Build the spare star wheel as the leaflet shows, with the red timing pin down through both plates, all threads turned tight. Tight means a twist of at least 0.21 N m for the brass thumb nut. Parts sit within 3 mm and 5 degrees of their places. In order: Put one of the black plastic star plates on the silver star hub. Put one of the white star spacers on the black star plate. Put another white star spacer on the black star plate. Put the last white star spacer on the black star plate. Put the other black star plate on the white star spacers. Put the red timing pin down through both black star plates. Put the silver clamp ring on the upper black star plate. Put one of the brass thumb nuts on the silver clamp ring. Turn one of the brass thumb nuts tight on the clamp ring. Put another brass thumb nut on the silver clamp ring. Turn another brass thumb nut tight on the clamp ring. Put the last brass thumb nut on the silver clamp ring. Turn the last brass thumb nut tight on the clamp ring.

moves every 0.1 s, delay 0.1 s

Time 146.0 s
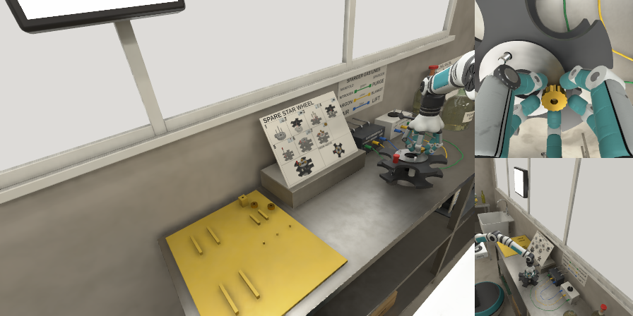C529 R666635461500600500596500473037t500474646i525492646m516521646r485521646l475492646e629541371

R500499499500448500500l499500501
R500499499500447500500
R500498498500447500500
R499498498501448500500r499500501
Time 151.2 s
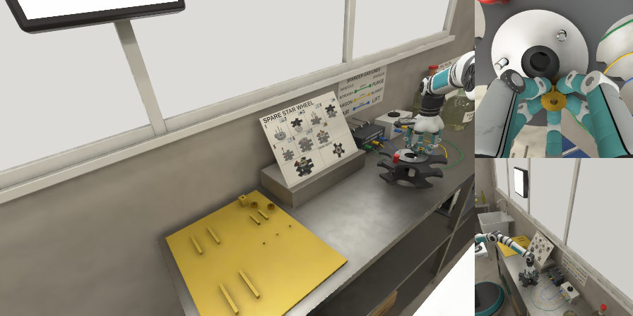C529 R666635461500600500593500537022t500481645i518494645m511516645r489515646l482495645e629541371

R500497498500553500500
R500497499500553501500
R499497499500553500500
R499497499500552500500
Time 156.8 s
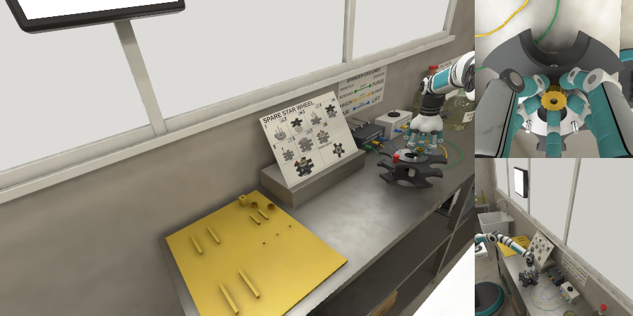C529 R666635461500600500438500421029t500479647i522493647m513518647r486519647l479493647e629542371

R499499498501534500500t500511494i484505492m491487492r510486491l515505492
R500499499500545500500t500501500i499500500m499499500r501498500l501500500
R500498499500550500500t500501500i499500500m499500500r501499500l501500500
R500498499500552500500t500506497i491503496m494493496r506492496l509502496
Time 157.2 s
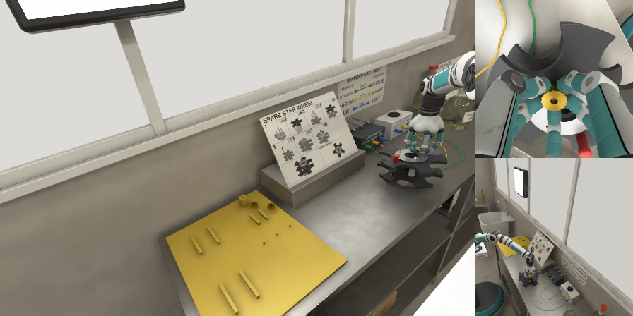C529 R666635461500600500404500472026t500480647i520493647m513517646r488517647l480494647e629541371

R500499498500553500500t500513493i482506490m489485490r511484489l518505490
R500499499500553500500i483506491m489486491r510485490l517505491
R500498499500552500500t500510495i486505492m491489492r508487492l514504492
R500498499500552500500t500509496i487505493m492490493r507488493l512503493
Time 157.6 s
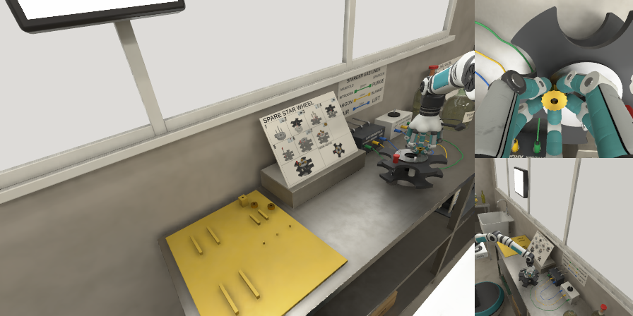C529 R666635461500600500408500539023t500481646i519494646m512516646r489516646l482495646e629541371

R500498499500553500500t500508496i488504493m492490494r507489493l512503494
R500498499500553500500m493491494l511503494
R500498499500553500500t500508496i489504494r506490494
R500498499500553500500l510503494
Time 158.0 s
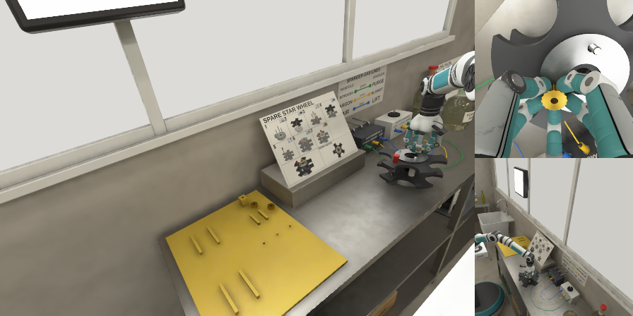C529 R666635461500600500463500593023t500481646i519494646m512516646r489516646l482494646e629542371

R500498499500553500500m493492495l510503495
R500498499501552500500
R500498499501552500500
R500498499500553500500m493491494l511504494
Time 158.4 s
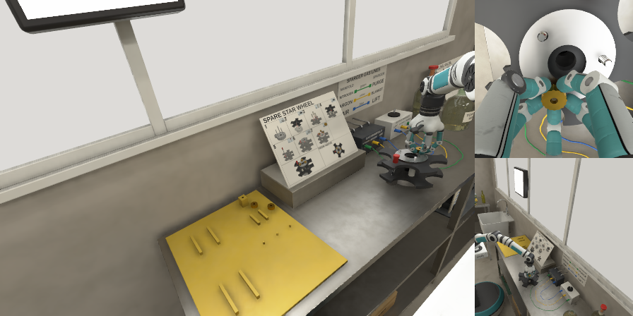C529 R666635461500600500539500592023t500480646i519493646m512516646r489516646l481494646e629542371

R500498499500553500500
R500498499500553500500
R500497499500553500500
R500497499500553500500
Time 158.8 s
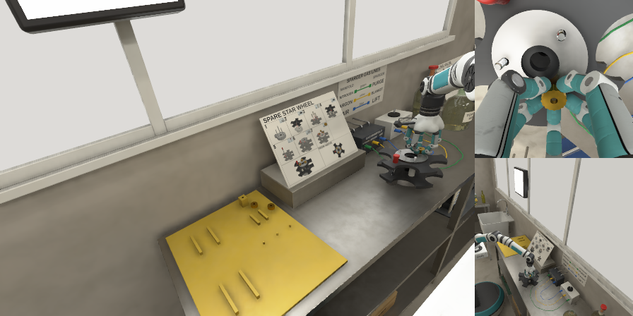C529 R666635461500600500593501537023t500480646i519493646m512516645r489516646l481494646e629542371

R500498499501552500500
R500497499501552500500
R500497499500553500500l512504494
R500497499500553500500i488505493r507489493
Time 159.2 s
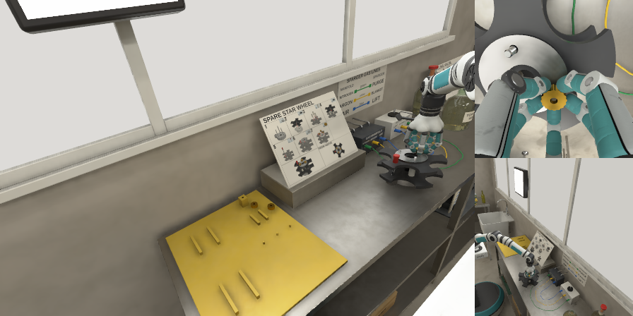C529 R666635461499600500592501460023t500480646i519494646m512516645r489516646l481494646e630541371

R500497499500553499500
R500497499500553499500
R500497499500552500500
R500497499500552500500
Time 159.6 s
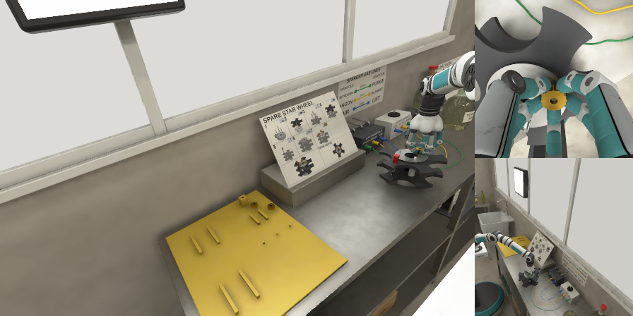C529 R666635461500600500536500407023t500481646i518494646m512516645r488516646l481494646e629541371

R500497498500549500500
R500497498500531500500
R500497499500512500500
hold
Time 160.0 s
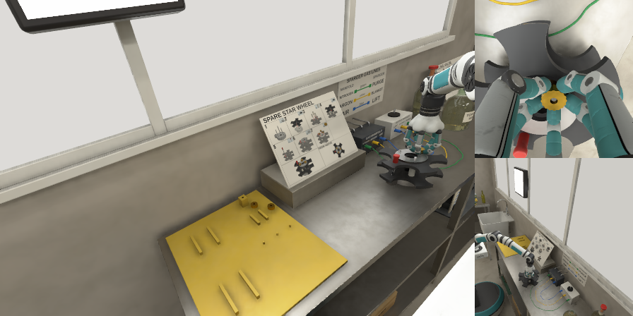C529 R666635461499600500481500402023t500481646i518494646m512516645r488516646l481494646e630541371

hold
R500497498500498500500t500507496i491503495m495493496r506492495l509503495
R500497498500496500500t500502499i497501499m498498499r502497499l503501499
R500497499500495500500t500499500i501500500m501500500r500501500l499500500
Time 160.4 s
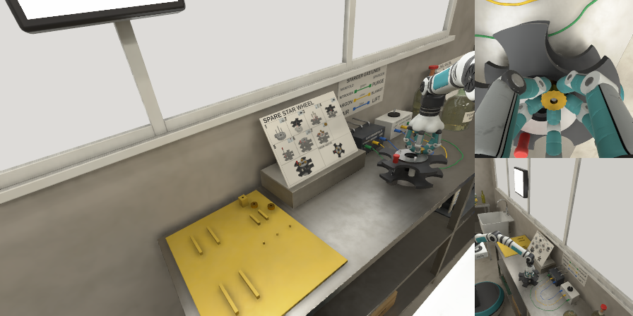C529 R666635461499600500482500402024t500481646i519494646m512516646r488516646l481494646e630542371

R500497499500491500500m501500500r500501500
R500498498501479500500t500499500m501500500
R499499498501466500500i501499499m501500499r500500499l499500499
R499499498500456500500t500497500i503499500m502502499r499502499l497499499
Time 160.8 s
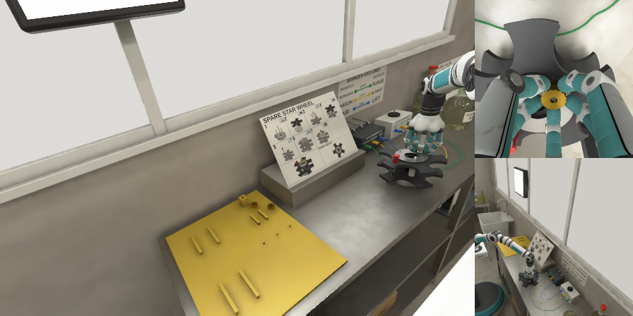C529 R666635461499600501513501401028t500479646i520494646m513518646r487518647l479493647e630541371

R500499499500450499500t500494500i506498501m504505500r497504500l495499500
R500499499500448500500t500493500i506498501r497505500l495499500
R499499498500447500500t500496500i503498501m502503501r498503501l497499501
R499499498500447500500t500499500i501499500
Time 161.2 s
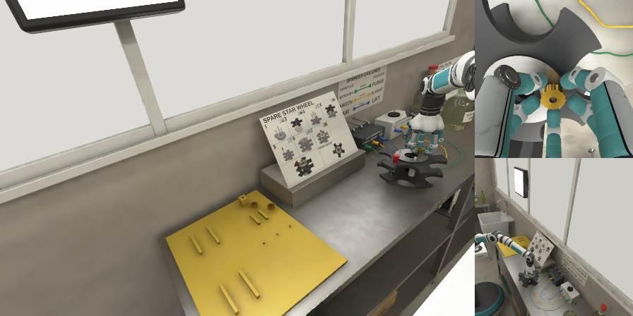C529 R666635461500600500571500430038t500473647i525492646m516522646r484521646l475492646e629542371

R500499499500447500500
R500499499500447500500
R500499498501448500500
R499498498501448500500
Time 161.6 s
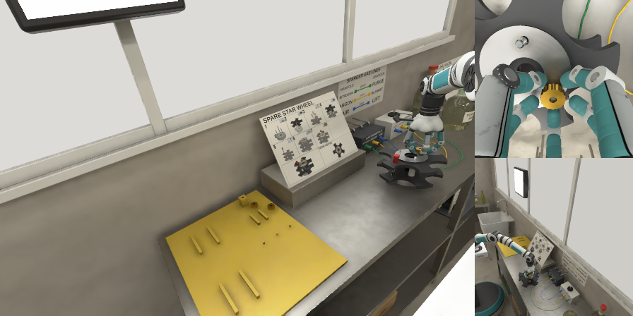C529 R666635461500600500600500502039t500473646i525492646m516522646r484522647l474492647e629542371

R500498499500447500500
R499499499500447500500
R500499499500448500500
R500498498500448500500
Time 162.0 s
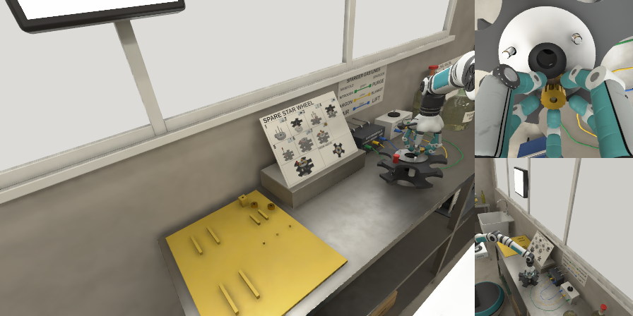C529 R666635461500600500562500578039t500473646i525492646m516522646r484522647l474492647e629541371

R500499498500447500500
R499499499500447500500
R500499499500447500500
R500498499500447500500
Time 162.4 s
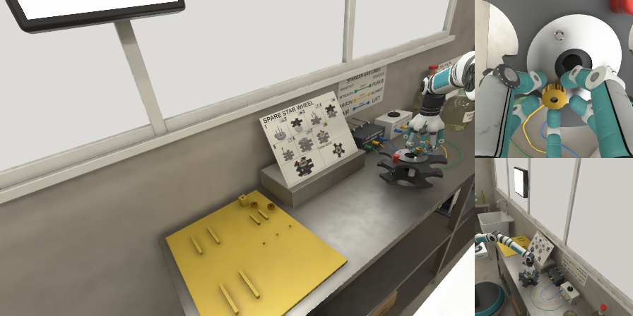C529 R666635461500600500488500599039t500473646i525492646m516522646r484522647l474492647e630542371

R500498498501448500500
R499499498501448500500
R499499499500447500500
R500499499500447499500
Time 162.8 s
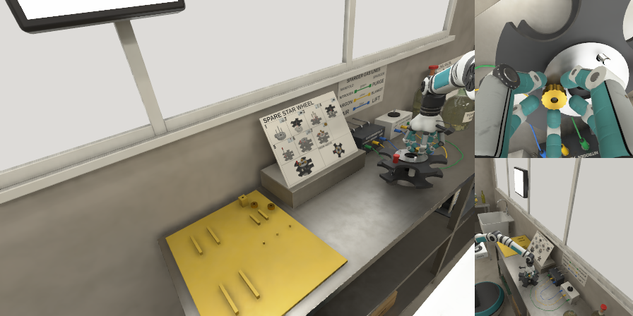C529 R666635461499600500428499569039t500473646i525492646m516522646r484522647l474492647e630541371

R500499499500447500500
R499498498500448500500
R500498498501448500500
R500498499501447500500
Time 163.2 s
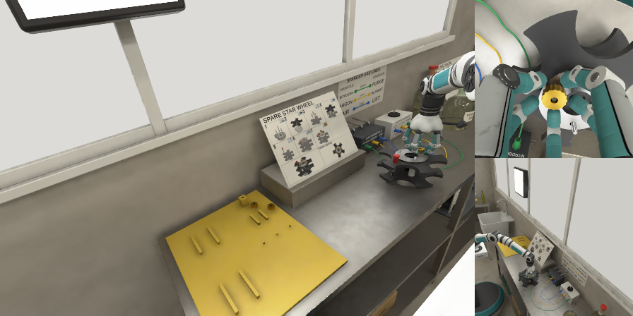C529 R666635461500600500400500497039t500473646i525492646m516522646r484522647l474492647e629542371

R500498499500447500500
R499499499500447500500
R499499499501451500500
R500499498501470500500
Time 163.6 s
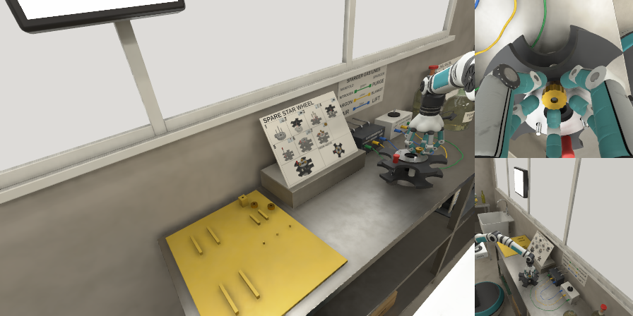C529 R666635461500600500438500422039t500473646i525492646m516522646r484522647l474492647e629542371

R500498498500489500500
hold
hold
R500499499500502500500t500501500i499501500m499499500r502498500l502500500
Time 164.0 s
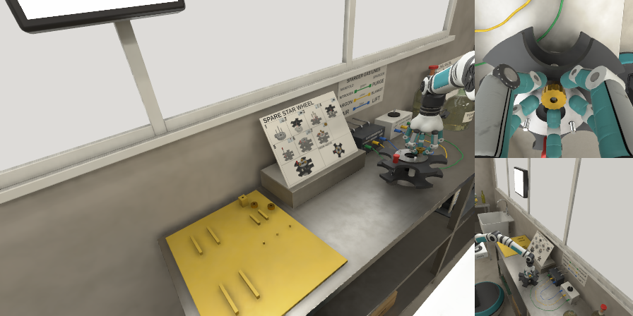C529 R666635461500600500446500416039t500473646i525492646m516522646r484522647l474492647e630542371

R500499499500504500500t500505500i496502500m497497500r504495500l505501500
R500499498500505500500
R499499498500508500500t500505500i496501500m497496500r503496500l505502500
R499498499500521500500t500504500i496501500m497496500
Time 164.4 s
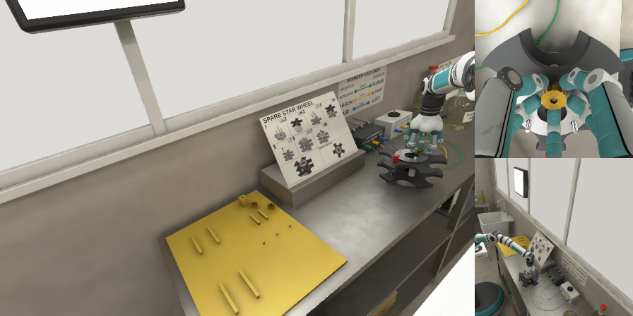C529 R666635461499600500441499419030t500477646i522493646m514520646r487518647l478493647e630542371

R500498499500535500500t500507496i490503495m494491495r507490494l511504494
R500499498500544499500t500515491i478507487m487482487r514480485l522507486
R500499498500550499500t500517490i476508485m485480485r516477483l524507484
R500498499500552500500i477508485m486481485r516478483l524508484
